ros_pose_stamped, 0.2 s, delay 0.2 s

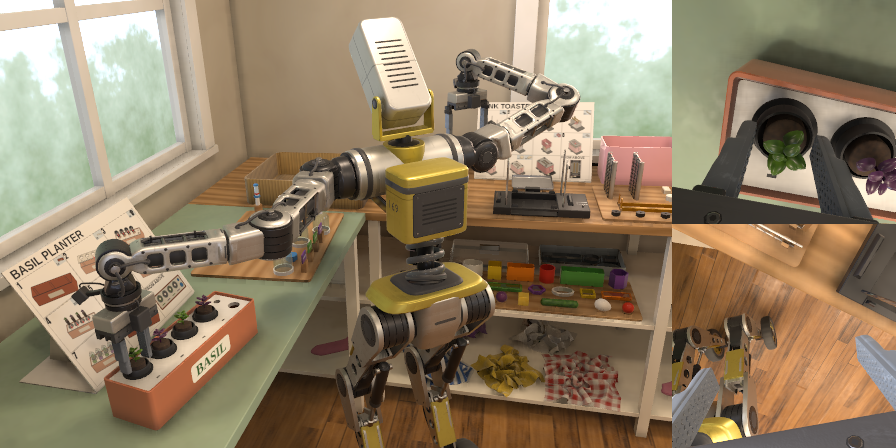R 281 -350 1117, 0 0 -100, 0 -100 0, 110. L -187 705 932, 0 0 -100, 67 -75 0, 44. Base. Camera -1215 693 1583, 86 -34 -39, -39 -92 -6
right_pose: {position: {x: 0.2812, y: -0.3499, z: 1.1167}, orientation: {x: -1.000, y: 0.000, z: 0.000, w: 0.001}}
right_gripper: {position: 0.1100}
left_pose: {position: {x: -0.1867, y: 0.7052, z: 0.9317}, orientation: {x: -0.934, y: -0.356, z: -0.001, w: 0.001}}
left_gripper: {position: 0.0444}
base: {forward: 0.0000, left: 0.0000, turn_left: 0.000}

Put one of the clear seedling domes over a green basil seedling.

left_pose: {position: {x: -0.1857, y: 0.7051, z: 0.9521}, orientation: {x: -0.935, y: -0.356, z: -0.001, w: 0.001}}
base: {forward: -0.0001, left: 0.0000, turn_left: 0.000}
